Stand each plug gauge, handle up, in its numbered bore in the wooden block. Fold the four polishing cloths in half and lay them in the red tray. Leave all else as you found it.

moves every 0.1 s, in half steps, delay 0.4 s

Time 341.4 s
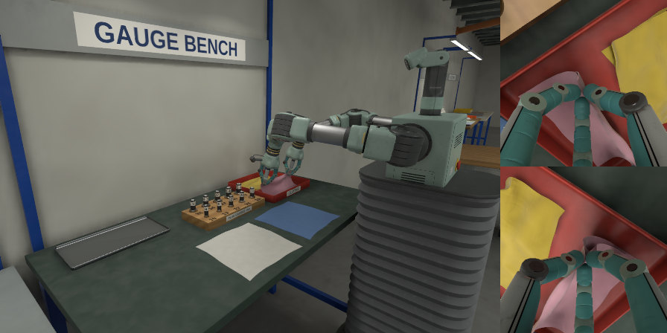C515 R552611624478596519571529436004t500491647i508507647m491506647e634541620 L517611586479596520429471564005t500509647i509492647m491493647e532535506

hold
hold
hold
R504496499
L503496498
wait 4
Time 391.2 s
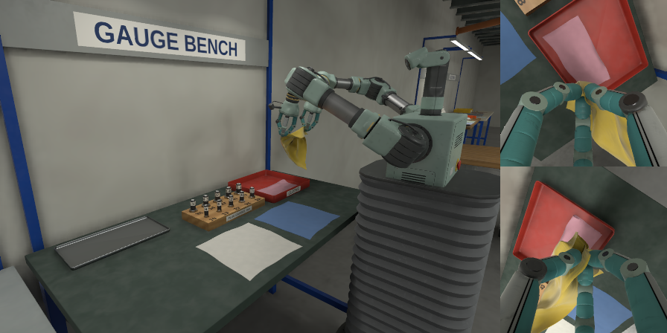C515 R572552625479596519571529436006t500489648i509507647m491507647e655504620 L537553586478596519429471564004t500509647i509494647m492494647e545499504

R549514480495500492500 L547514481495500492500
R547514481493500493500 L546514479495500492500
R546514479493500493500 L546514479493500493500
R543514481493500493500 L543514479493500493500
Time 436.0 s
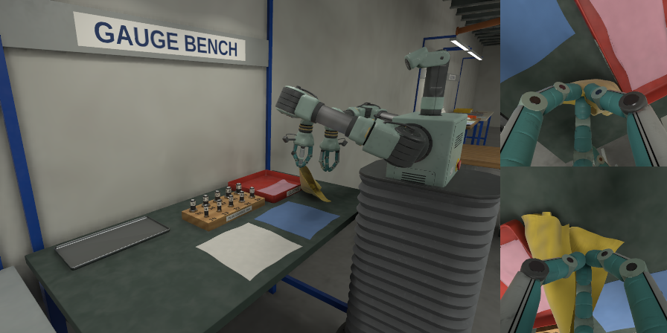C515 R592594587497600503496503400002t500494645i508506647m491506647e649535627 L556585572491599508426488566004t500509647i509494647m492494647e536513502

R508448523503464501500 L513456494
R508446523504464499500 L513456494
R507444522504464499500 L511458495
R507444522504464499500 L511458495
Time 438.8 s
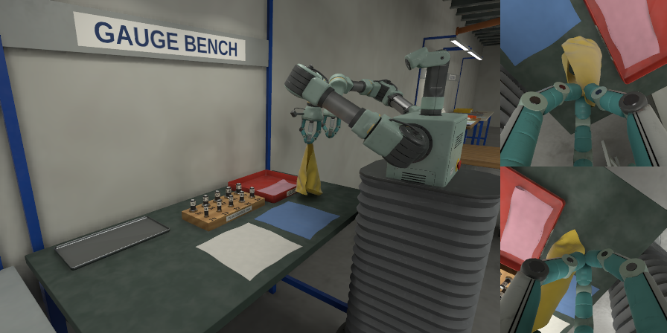C515 R596558605493599507574510434002t500494645i508506647m491506647e666507625 L564558569492599508426489566004t500509647i509494647m491494647e543497499

hold
hold
hold
hold
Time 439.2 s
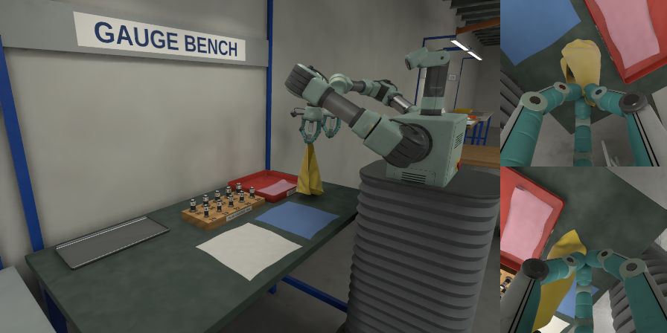C515 R596558605493599507574510434002t500494645i508506647m491506647e666507625 L564558569492599508426489566004t500509647i509494647m491494647e543497499

hold
hold
hold
hold
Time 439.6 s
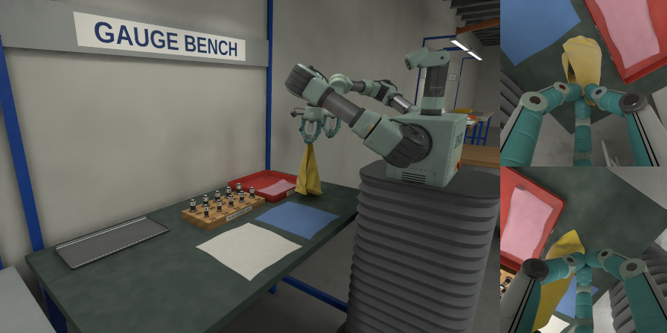C515 R596558605493599507574510434002t500494645i508506647m491506647e666507625 L564558569492599508426489566004t500509647i509494647m491494647e543497499

hold
hold
hold
hold
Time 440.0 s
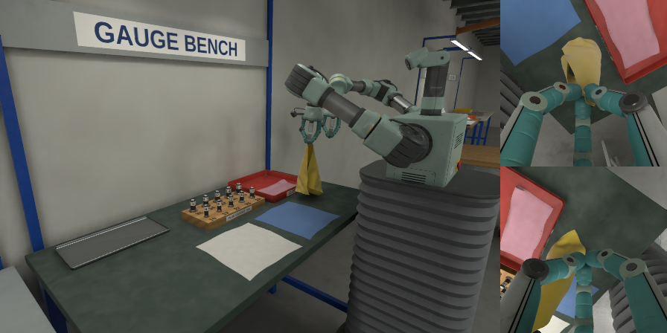C515 R596558605493599507574510434002t500494645i508506647m491506647e666507625 L564558569492599508426489566004t500509647i509494647m491494647e543497499

hold
hold
hold
hold
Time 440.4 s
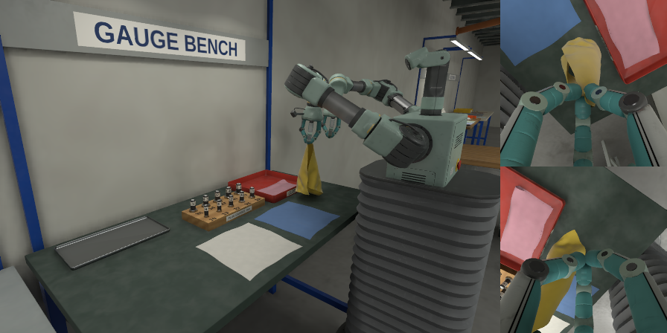C515 R596558605493599507574510434002t500494645i508506647m491506647e666507625 L564558569492599508426489566004t500509647i509494647m491494647e543497499

hold
hold
hold
hold
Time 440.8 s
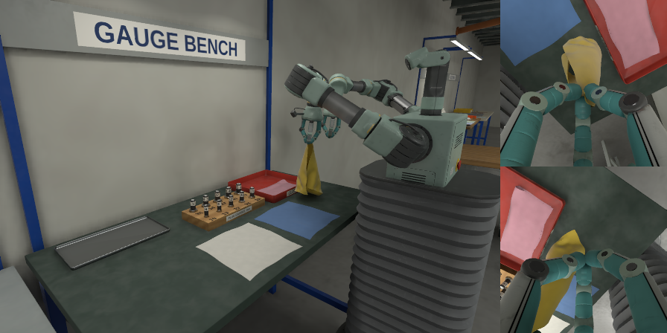C515 R596558605493599507574510434002t500494645i508506647m491506647e666507625 L564558569492599508426489566004t500509647i509494647m491494647e543497499

hold
hold
hold
hold
hold
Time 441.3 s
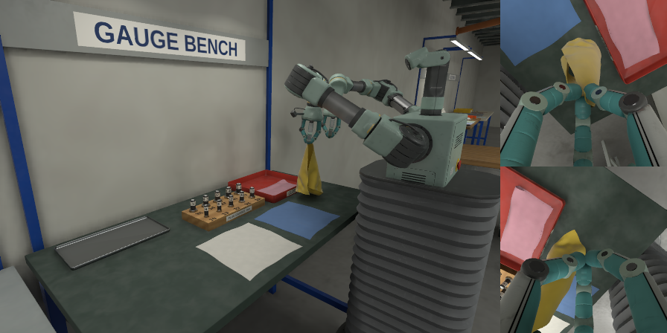C515 R596558605493599507574510434002t500494645i508506647m491506647e666507625 L564558569492599508426489566004t500509647i509494647m491494647e543497499

hold
hold
hold
hold
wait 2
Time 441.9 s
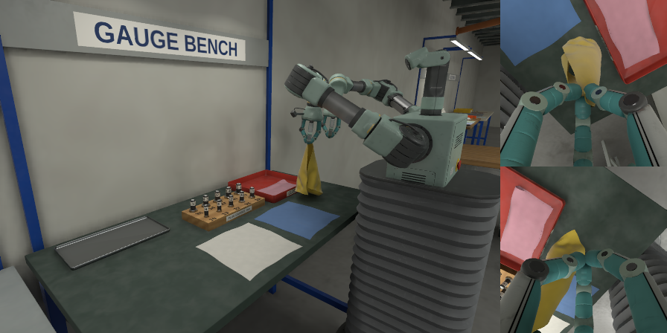C515 R596558605493599507574510434002t500494645i508506647m491506647e666507625 L564558569492599508426489566004t500509647i509494647m491494647e543497499

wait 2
Rt500491499
Rt500492499
Rt500491500
Rt500487502
Rt500486502
Rt500486501
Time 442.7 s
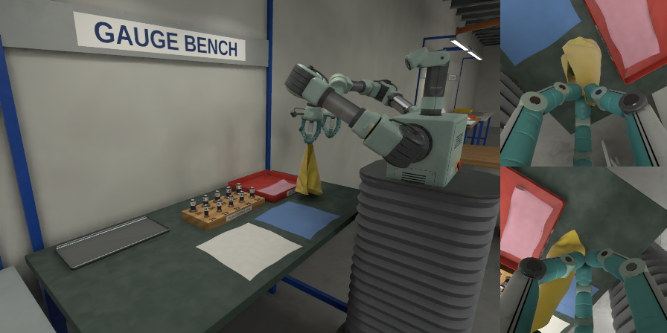C515 R596558605493599507574510434004t500490645i509505647m491505647e666507625 L564558569492599508426489566004t500509647i509494647m491494647e543497499

Rt500489501
hold
Rt500497500
hold
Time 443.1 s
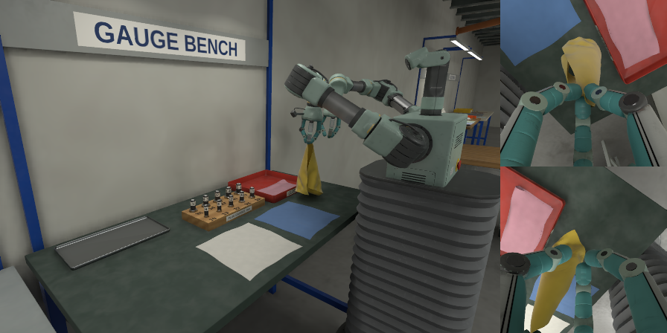C515 R596558605493599507574510434014t500475646i509505647m491505647e666507625 L564558569492599508426489566004t500509647i509494647m491494647e543497499

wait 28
L501494497
R501498494 L502492496
R501500494499500503500 L502488496499498498500
L504486495499496498500
R502502496497500502500 L506480494499492498500
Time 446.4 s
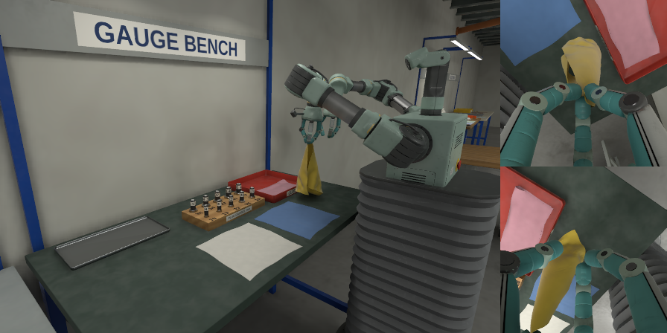C515 R596558605493599507574510434020t500466646i509505647m491505647e666507625 L564558569492599508426489566004t500509647i509494647m491494647e543497499

R504504495495500503500 L506474494499490498500
R504508495493500504500 L507468493501490497500
R506508494493500504500 L507464493501488497500
R506510494493500504500 L508460490501486497500
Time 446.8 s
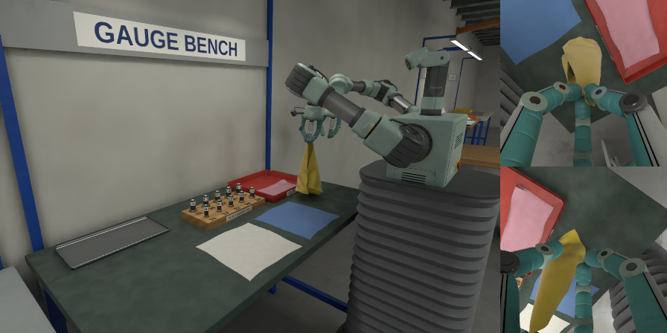C515 R596558605492599507574511433020t500466646i509505647m491505647e667507625 L564557569492599507425489566004t500509647i509494647m491494647e543496498

R507510493492500505500 L508454490499484498500
R506514491492500505500 L509450489498482497500
R507514493490498507500 L509448489498482497500
R507516493488498508500 L511448488498480497500
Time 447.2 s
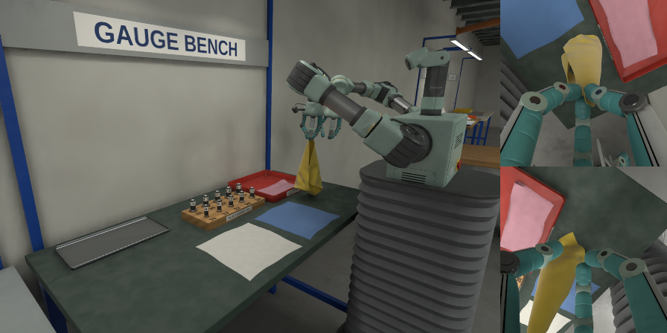C515 R597559604490599504574510433020t500466646i509505647m491505647e668509626 L565553568493600507422491562004t500509647i509494647m491494647e544494498

R509518492488498510500 L513452487499480496500
R508520490488500510500 L512462485499478496500
R509522489488500510500 L508472487499476496500
R509522489485500510500 L505482489499474498500
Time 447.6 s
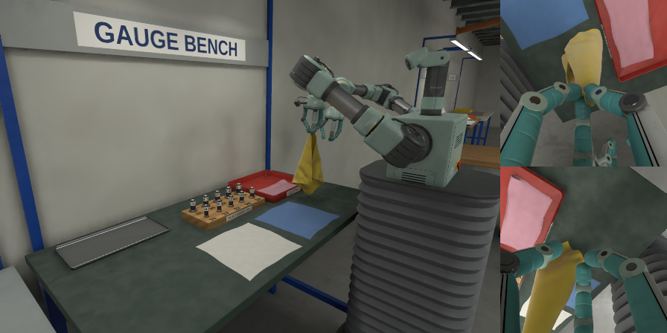C515 R597562603487599499573509433020t500466646i509505647m491505647e670513628 L566546567494600505416492554004t500509647i509494647m491494647e547490497

R509522489485498510500 L504490492499474498500
R508522490485498510500 L504494495499472498500
R509524489485498510500 L504494495499472498500
R509524489485500510500 L503494493499470498500
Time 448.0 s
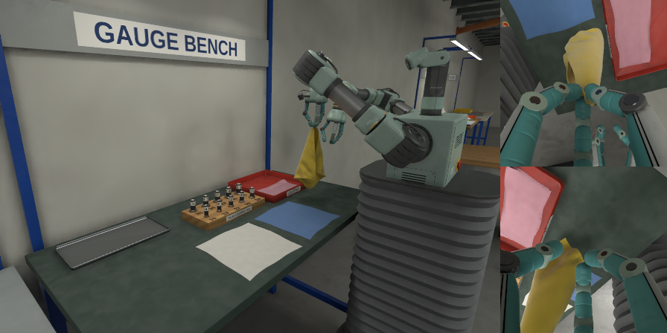C515 R598565602481598493573509433020t500466646i509505647m491505647e674518631 L568539565496600504410494544004t500509647i509494647m491494647e549487495

R509524489483500511500 L503494493502472499500
R509524489483500511500 L503494493502472499500e504496499
R509524489483498511500 L503494493502472499500
R509524489486498512500 L503494493499470498500
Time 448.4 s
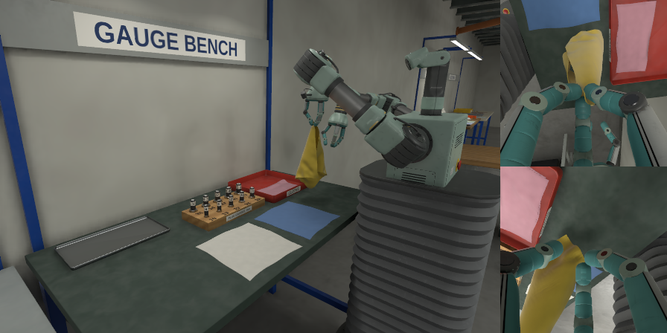C515 R599569601477596485574507433020t500466646i509505647m491505647e679525633 L568538564496600503405495531004t500509647i509494647m491494647e550486496

R509524489486498512500 L503496493499470498500
R508524490486500512500 L503494493499470498500
R508524490485500510500 L503494493501472497500
R508524490485500510500 L502494492501472497500
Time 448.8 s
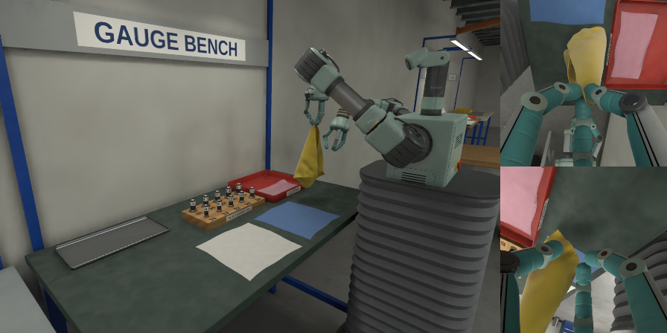C515 R601573599471592476573505432020t500466646i509505647m491505647e684531634 L568537564497600503401496514004t500509647i509494647m491494647e550486495

R509522489485498510500 L502494492501472497500
R509522489486498512500 L502496492499472498500
R509522489485498510500 L503496493500472500500
R509522489485500510500 L503496493500470500500
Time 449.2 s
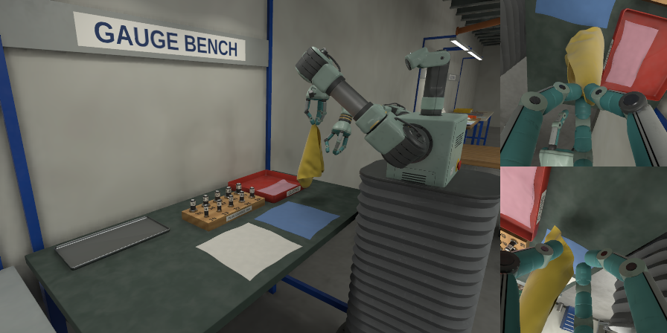C515 R602578598465588468574504432020t500466646i509505647m491505647e689537635 L569537563497600502400497497004t500509647i509494647m491494647e551485495

R508522490485500510500 L503494493500470500500
R508520490488500510500 L503494493501472497500
R506518491489500509500 L502494492501472497500
R506516491490500507500 L502496492501474497500
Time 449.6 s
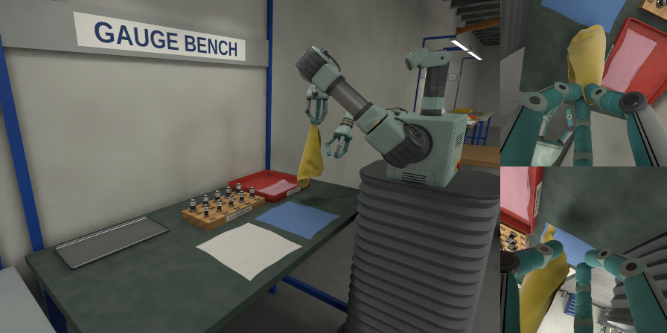C515 R603581596461583461574503433020t500466646i509505647m491505647e694543635 L569536563498600501402498482004t500509647i509494647m491494647e551485495

R503514491490498507500 L502496492499474498500
R504514492492498505500 L503496493499478498500
R503510493492500505500 L503496493500480500500
R504510495493500504500 L504498495500484500500
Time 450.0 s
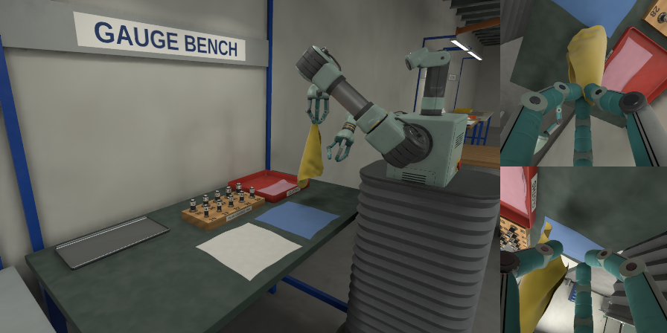C515 R604585595457578455574502433020t500466646i509505647m491505647e699547634 L570536562498600501405499468004t500509647i509494647m491494647e551485494

R503506493 L503496493500486500500
R503506493497500502500 L501496494502488499500
R503504493497500502500 L501496494502490499500
L501498494502492499500
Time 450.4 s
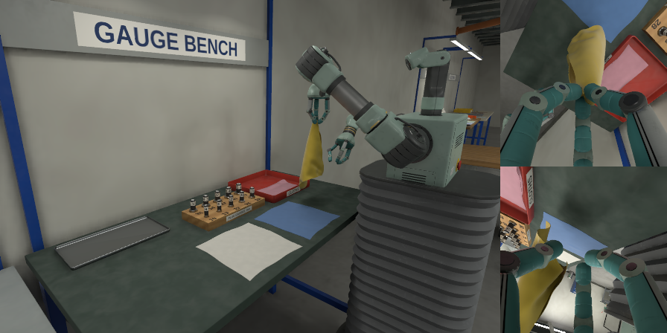C515 R605588594454574450574501433020t500466646i509505647m491505647e701550634 L570536562499600500411500454004t500509647i509494647m491494647e551484494

hold
hold
hold
R501498497
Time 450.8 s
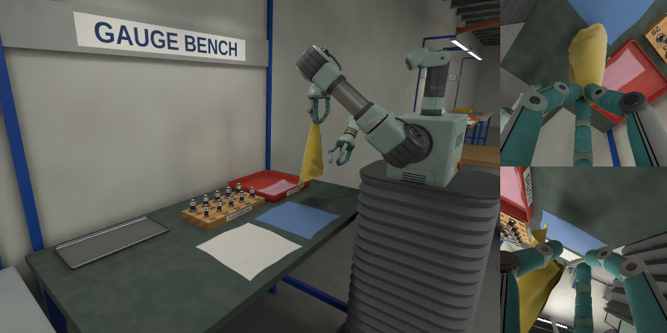C515 R605589594453572448574500433020t500466646i509505647m491505647e702552633 L570535561499600501415500448004t500509647i509494647m491494647e551484493

hold
hold
hold
hold
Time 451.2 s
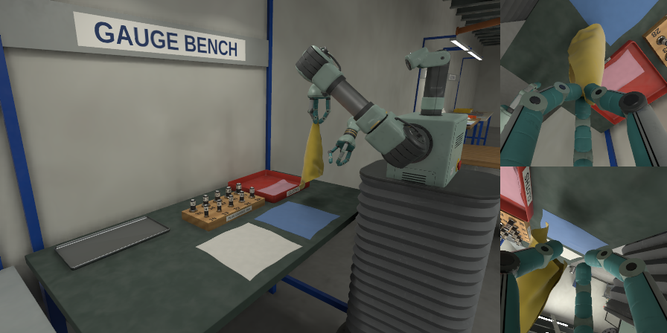C515 R605589593453571448574500433020t500466646i509505647m491505647e703552633 L570535561500600501416500446004t500509647i509494647m491494647e551484493

hold
hold
hold
hold
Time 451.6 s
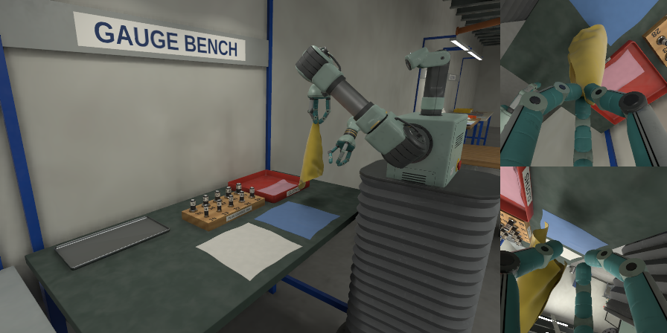C515 R605589593453571448574500433020t500466646i509505647m491505647e703552633 L570536561500600501416500446004t500509647i509494647m492494647e551484493

hold
hold
hold
hold
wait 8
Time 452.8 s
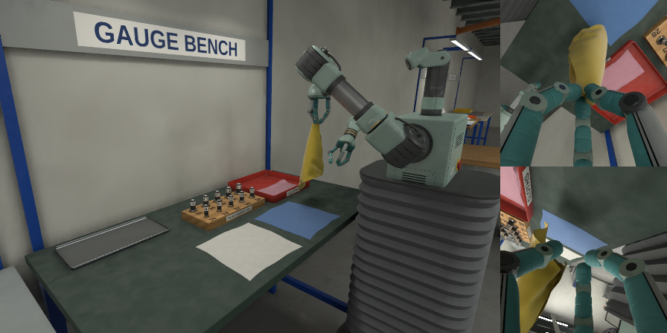C515 R605589593453571448574500433020t500466646i509505647m491505647e703552633 L570536561500600501416500446004t500509647i509494647m491494647e551484493

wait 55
R499498496 L501498497500498500500
R499498496499500503500
R498498494
R497500492498500504500 L499498496500496500500
R495500492495500503500 L499498496500494500500
R492500488493500504500e496506501 L499498496500492500500
R490500488493500507500e496506501 L499496496500490500500
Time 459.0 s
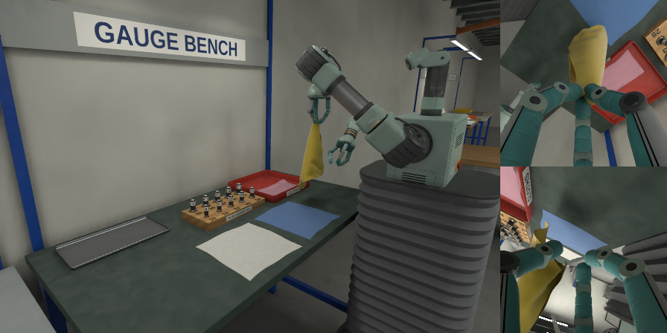C515 R605589593453571448574500433020t500466646i509505647m491505647e703552633 L570536561500600501416500445004t500509647i509494647m491494647e551484493

R488500486491500508500 L501496497500488500500
R487502484489500509500 L501498497500488500500
R487502484489500509500 L502498496500486500500
R485504484489500509500 L501498497500484500500
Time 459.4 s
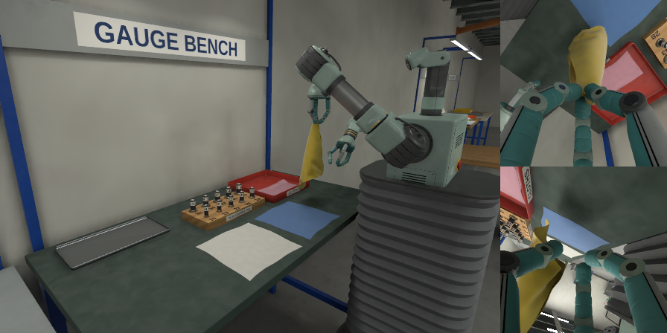C515 R605590593451569446574500433020t500466646i509505647m491505647e703553633 L570536561500600501418500443004t500509647i509494647m491494647e551484493

R483502482489500512500 L501498497500484500500
R483504482489500512500 L499498496500484500500
R485502481489500512500 L499498496500484500500
R485504481488500510500 L501498494500484500500
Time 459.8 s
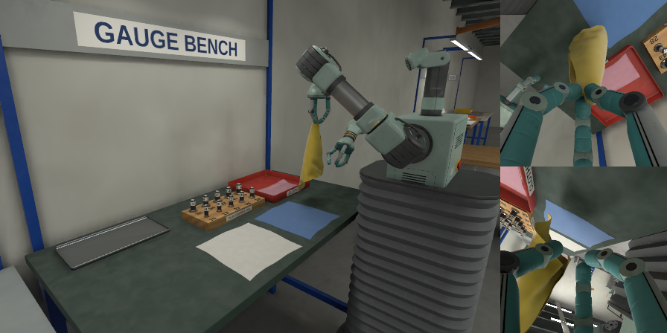C515 R603590591448563443574500433020t500466646i509505647m491505647e703555633 L570535561500600501422500438004t500509647i509494647m491494647e551484494

R485504481488500510500 L501498497500484500500
R485504481488500510500 L501498497500484500500
R485504484488500510500 L501498497502482499500
R483502482489500512500 L501498497502482499500
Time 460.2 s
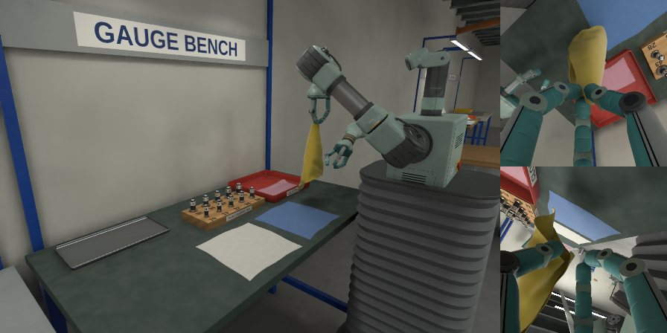C515 R600591588445557439574500433020t500466646i509505647m491505647e702558633 L570536561500600500427500432004t500509647i509494647m491494647e551484494

R483504482489500512500 L499498496502484499500
R485504481489500512500 L499498496500484500500
R485504481488500510500 L499496496500484500500
R485504481488502510500 L501496497500484500500
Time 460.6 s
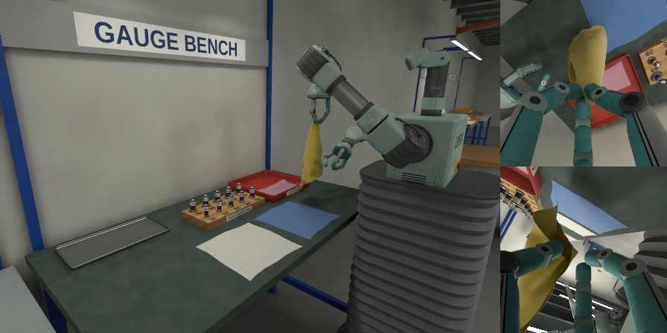C515 R598591586442550435574500433020t500466646i509505647m491505647e702562632 L570536561500600500433500425004t500509647i509494647m491494647e551484494

R485504481488500510500 L501496497500484500500
R486502483489500509500 L501498497500486500500
R487502484489500509500 L499498496500486500500
R488502486491500508500 L499498496500488500500
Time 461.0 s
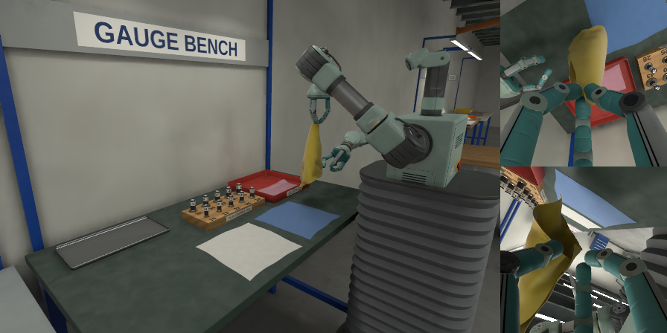C515 R595592583439542432575501433020t500466646i509505647m491505647e701567631 L570536561500600501441500419004t500509647i509494647m491494647e551484493

R488502486493500507500 L501498494500490500500
R491500487494500506500 L502498496500492500500
R493500490496500505500 L502498496500494500500
hold
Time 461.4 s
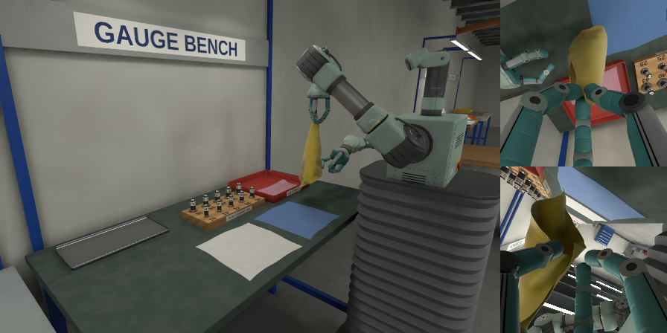C515 R592593581437534430574500433020t500466646i509505647m491505647e699571630 L570535562500600500448500415004t500509647i509494647m491494647e551484494

R497498495497500502500 L501498497500496500500
R498496494498500501500
hold
R499498496 L499498496
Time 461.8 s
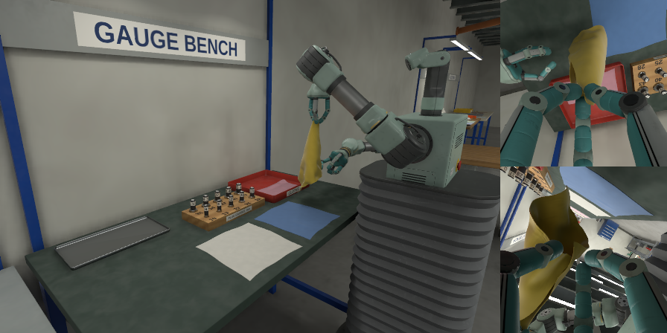C515 R591593579436528429574500433020t500466646i509505647m491505647e698575629 L570535561500600500453500412004t500509647i509494647m491494647e551484494

R501498497
hold
hold
hold
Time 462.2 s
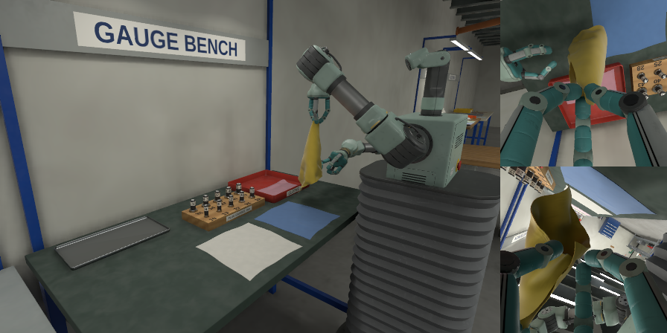C515 R590593579436526428574500433020t500466646i509505647m491505647e698576629 L570535562500600500455500411004t500509647i509494647m491494647e551484494

Rt500505500
hold
hold
hold
hold
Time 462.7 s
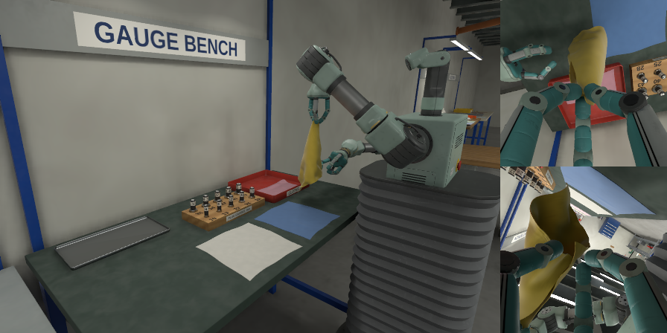C515 R590593579436526428574500433019t500466646i509505647m491505647e698576629 L570535562500600500455500411004t500509647i509494647m492494647e551484494

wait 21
R498496494
R496496491
R492494481
R489494476
R486492471
R485492469
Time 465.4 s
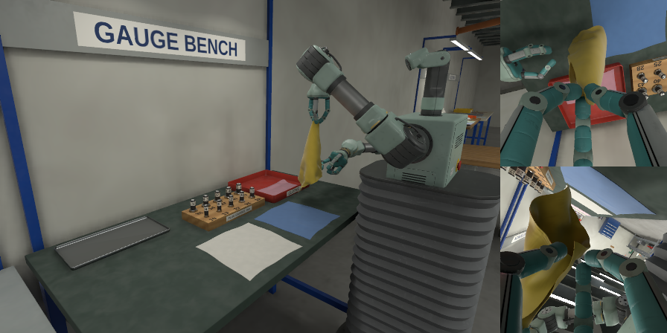C515 R590593579435526428574500433016t500471646i509505647m491505647e698576629 L570535562500600500455500411004t500509647i509494647m492494647e551484494

R485494469
R486494471
R485494474
R485496477
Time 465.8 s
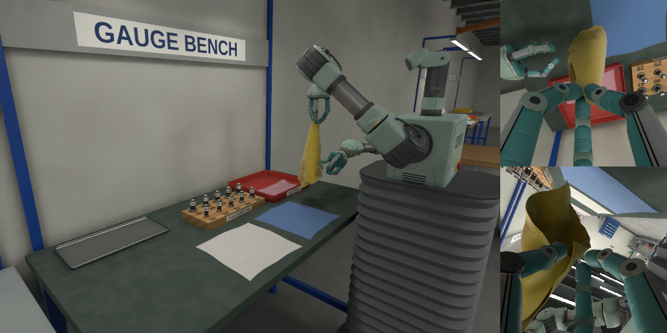C515 R588593575436526428575500433016t500471646i509505647m491505647e696576629 L570535561500600500455500411004t500509647i509494647m492494647e551484494

R486496478
R486496478
R486496478
R484498479
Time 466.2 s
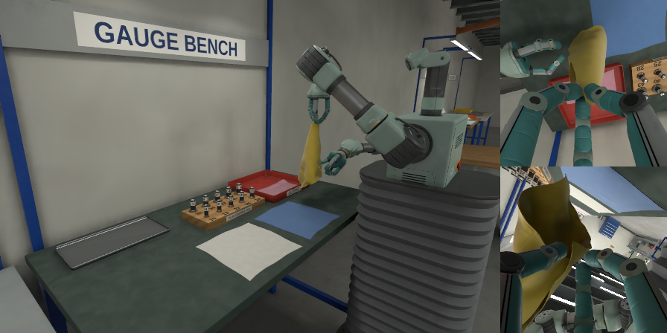C515 R586592571436526428575500433016t500471646i509505647m491505647e693576629 L570535561500600500455500411004t500509647i509494647m492494647e551484494

R484498479
R484498479
R486496483
R490498485
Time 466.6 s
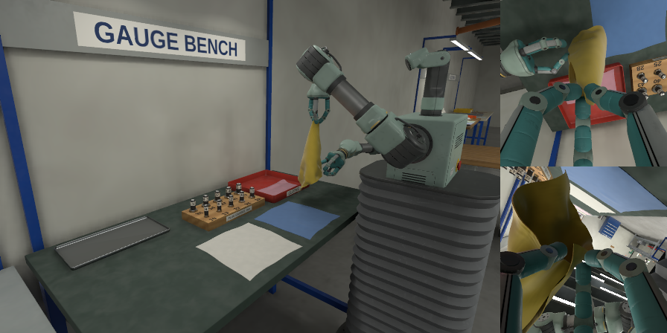C515 R583592568436526428574500433016t500471646i509505647m491505647e689576630 L570535562500600500455500411004t500509647i509494647m492494647e551484494

hold
hold
hold
hold
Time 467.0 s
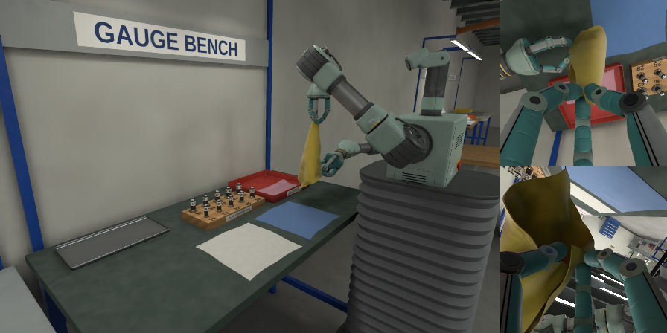C515 R581592566436526428574500433016t500471646i509505647m491505647e686576630 L570535561500600500455500411004t500509647i509494647m492494647e551484494

R501496497
hold
hold
hold
hold
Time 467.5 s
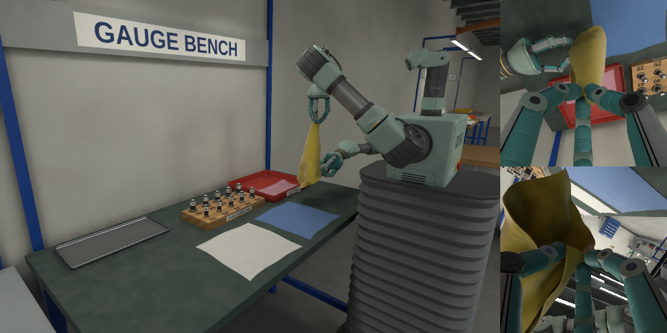C515 R580592565436526428574500433016t500471646i509505647m491505647e685576630 L570535561500600500455500411004t500509647i509494647m492494647e551484494

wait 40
R498498494
R496498493
R493498493
R493498493
R494498494
R497498495
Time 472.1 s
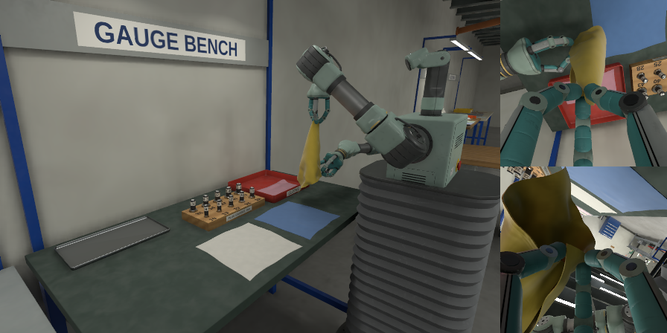C515 R580592565435526428574500433016t500471646i509505647m491505647e685576630 L570535561500600500455500411004t500509647i509494647m492494647e551484494

hold
hold
hold
hold
